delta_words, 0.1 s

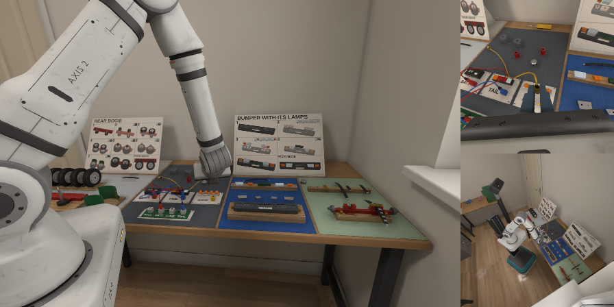R -87 323 689, -18 61 77, 98 1 21, 9. Base. Camera 425, -1 32 95, 100 4 0

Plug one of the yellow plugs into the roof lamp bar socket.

R right 7 down 21 near 5 tipaway 1 close 9 B500500500
